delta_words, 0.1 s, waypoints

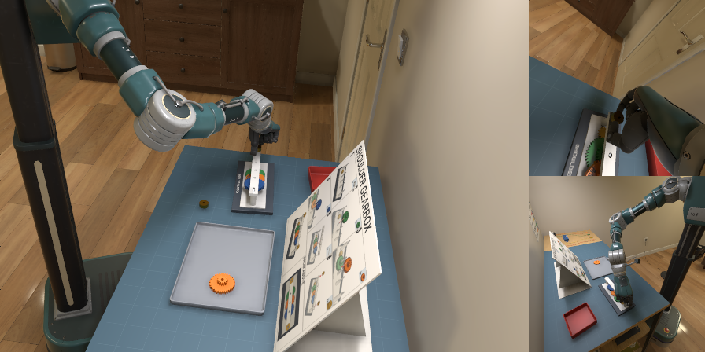R 31 736 1200, 1 100 0, 30 0 96, 9, tips 19 30 106, 18 62 108, 6 45 63, -10 43 56, -22 42 51. Base. Camera 801, 4 57 82, 100 -7 0

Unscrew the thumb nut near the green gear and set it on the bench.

R right 1 up 1 away 1 tipaway 0 close 9t500507497i502491495m500499501r500500500l501499501 B500500500
